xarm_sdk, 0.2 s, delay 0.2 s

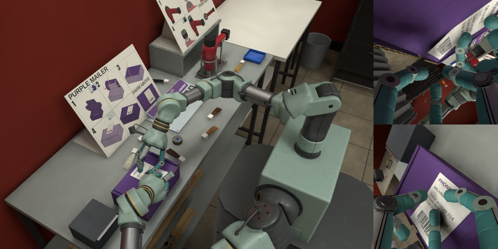R 511 98 900, 3 71 -70, 4 -70 -71, 29, tips 0 -22 147, 19 12 146, -21 10 147. L 417 110 915, 12 -83 -55, 99 4 15, 24, tips 0 20 147, 15 -13 146, -17 -10 146. Base. Camera 12 672 1849, 35 -62 -70, -87 -49 0
right.set_servo_cartesian([511.1, 97.9, 900.1, -134.5, -2.7, 0.2])
right.set_gripper_position(176)
right.move_thumb(0.0, -22.3, 146.6)
right.move_index(19.3, 11.5, 146.1)
right.move_middle(-21.1, 10.1, 146.7)
left.set_servo_cartesian([416.7, 109.6, 915.2, 164.7, 55.6, 79.7])
left.set_gripper_position(141)
left.move_thumb(0.0, 19.8, 147.0)
left.move_index(15.1, -12.5, 145.7)
left.move_middle(-17.3, -9.8, 146.5)
base.move(0.0, 0.0, 0.0)

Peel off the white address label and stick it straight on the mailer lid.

right.set_servo_cartesian([514.5, 84.9, 922.6, -135.1, -2.5, 0.1])
right.set_gripper_position(266)
right.move_thumb(0.0, -22.4, 146.6)
right.move_index(27.7, 22.3, 149.9)
right.move_middle(-21.1, 25.1, 148.7)
left.set_servo_cartesian([416.4, 108.7, 913.9, 165.0, 55.6, 79.9])
left.set_gripper_position(135)
left.move_thumb(0.0, 19.9, 147.0)
left.move_index(17.1, -9.5, 146.7)
left.move_middle(-17.0, -10.2, 146.6)
base.move(0.2, 0.1, 0.0)
